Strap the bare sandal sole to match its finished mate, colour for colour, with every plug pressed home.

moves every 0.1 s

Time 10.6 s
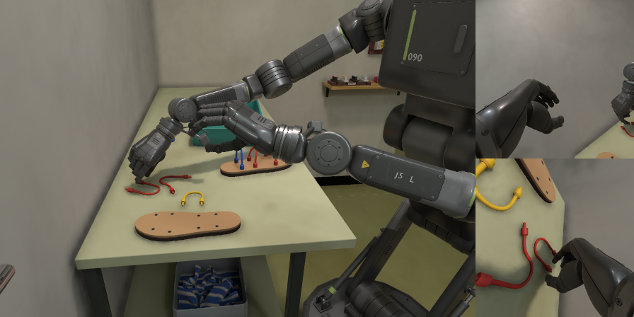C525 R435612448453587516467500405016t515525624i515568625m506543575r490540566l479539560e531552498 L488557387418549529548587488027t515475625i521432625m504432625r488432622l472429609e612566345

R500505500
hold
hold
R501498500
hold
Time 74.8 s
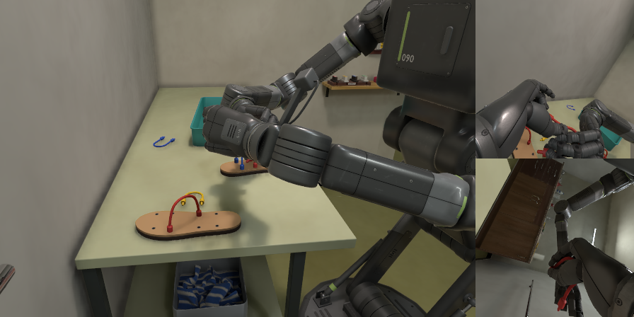C525 R510568393468528409591483463003t516539624i521556625m504558625r488551622l473556610e544563508 L499553394498534594595529491047t515494625i515408626m507456574r490460566l479461560e597562338

Rt500514495i499492497m500493497l499497499 L502495486t500512498
R498498501501501499500t500516494i499491497 L502492479t499512498
R495499504502501498500t500517493i499490496m501492496 L503493475498500501500t498512498
R491499507503503496500 L505495475495502503500t498512498
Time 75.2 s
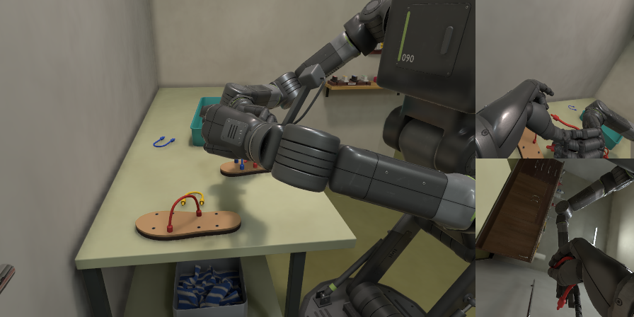C525 R509568393468530410591482461002t516540624i521556625m504557625r488551622l473553609e544563508 L499551386498535594595530491061t515506624i515404626m507456574r490460566l479461560e598561336

R488501510506504493500t500511496i500493498m501493497l499500500 L506499480492503506500t499501500
R483502513509506490500t499511496 L507504487488504509500t500496501e502492491
R478503515512507488500 L509508493486504512500
R476503515513508487500 L510511497484505513500
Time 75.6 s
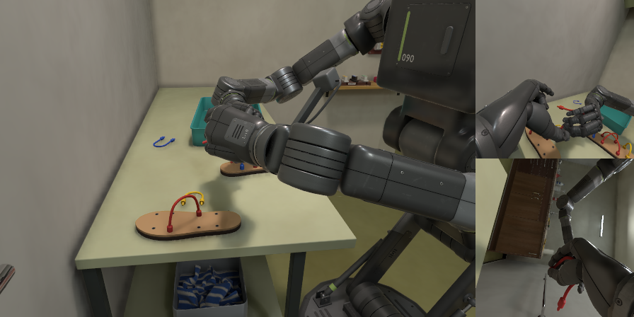C525 R502570398466545418585476452002t516539624i522556625m504557625r488551622l472553609e541559510 L502553381497548587590539481059t515504624i515404626m507456574r490460566l479461560e599558333

R477504513514508486500 L511512498484505513500
R480504510514508486500 L510512498483505513500t500499500
R483504505513508486500 L510512499484505513500
R484504502513509487500 L508512501484506513500
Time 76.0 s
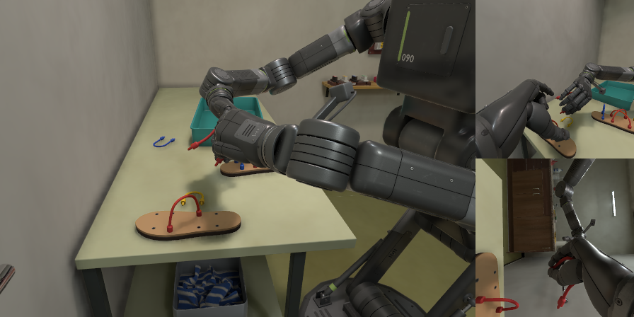C525 R494573402468565431574471439002t516539624i522556625m504557625r488551622l472554609e536552510 L505559380493565575581548466058t515503624i515404626m507456574r490460566l479461560e601558331

R485503500514509486500e485479489 L507513504484506513500
R485504500514508486500e485478487 L505513506483505513500
R485504500514508486500 L504513508484505514500
R485505500514508487500 L504513509484505514500
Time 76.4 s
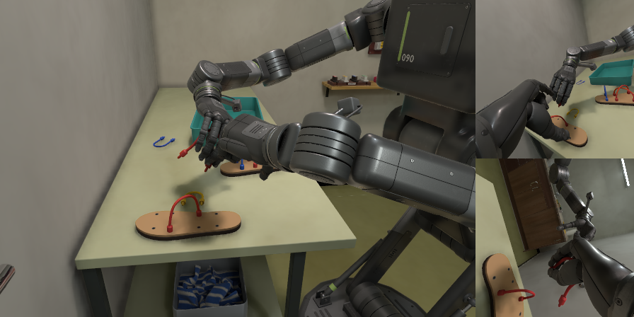C525 R488576402475582448561471426002t516539624i522556625m504557625r488551622l472554609e530544505 L506565382485578560569552450058t515503624i515404626m507456574r490460566l479461560e603559331

R486503499514508487500 L504513510484505513500
R486504498514508487500 L504513510483505513500
R488505494513508486500 L504513509484505513500
R491505490513508487500 L504513509484505513500
